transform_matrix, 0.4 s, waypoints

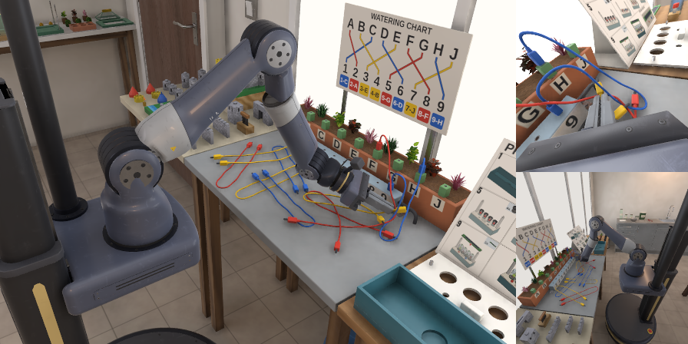R 627 -217 865, 57 -70 -42, -78 -63 -2, 2. Base. Camera -159 -787 1532, 48 70 -53, 83 -55 1
matrix: 0.252 -0.779 0.575 0.627 -0.338 -0.627 -0.702 -0.217 0.907 -0.018 -0.421 0.865; gripper: 0.002
base: 0.000 0.000 0.000

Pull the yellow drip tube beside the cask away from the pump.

matrix: 0.253 -0.778 0.575 0.611 -0.336 -0.628 -0.701 -0.200 0.907 -0.016 -0.421 0.877; gripper: 0.000
